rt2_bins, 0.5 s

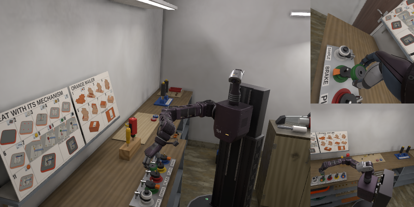R 651 -36 138, -1 0 -100, 100 -8 -1, 42, tips 13 11 105, 20 65 105, 5 65 105, -9 35 48, -18 34 43. Base. Camera 1326 761 817, -61 -72 -32, -77 64 4

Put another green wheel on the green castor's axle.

0 140 143 130 128 128 128 168 127 128 127 128 128 128 128 128 128 128 128 128 128 129 127 128 128 128
